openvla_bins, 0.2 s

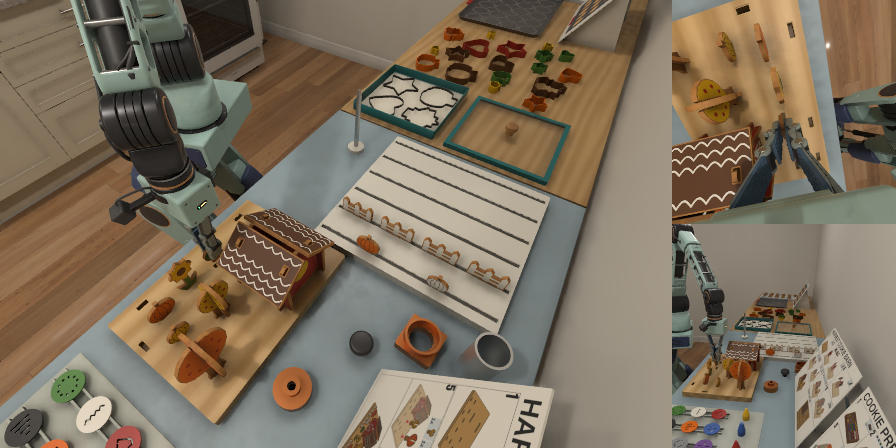R -235 43 634, 0 61 80, -83 -44 34, 7. Base. Camera 609, 0 -61 -79

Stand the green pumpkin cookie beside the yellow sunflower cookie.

128 132 133 128 128 129 13 128 128 128
